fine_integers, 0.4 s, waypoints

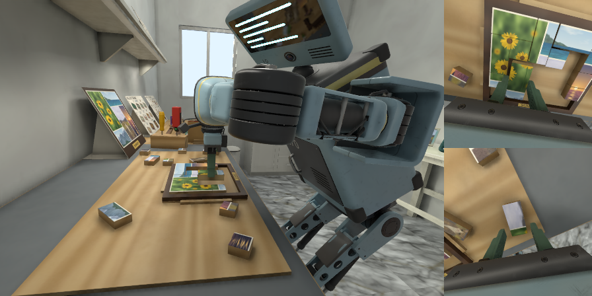R 382 -318 62, 0 1 -100, -28 -96 0, 51. L 431 66 68, 0 1 -100, -4 -100 -1, 38. Base. Camera 488 651 291, -15 -96 -25, -99 14 4
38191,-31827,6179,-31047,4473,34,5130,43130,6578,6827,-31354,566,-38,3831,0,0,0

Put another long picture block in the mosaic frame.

38193,-31816,6181,-31051,4472,32,5131,42912,6640,6773,-31368,19,99,3049,11,-22,-8
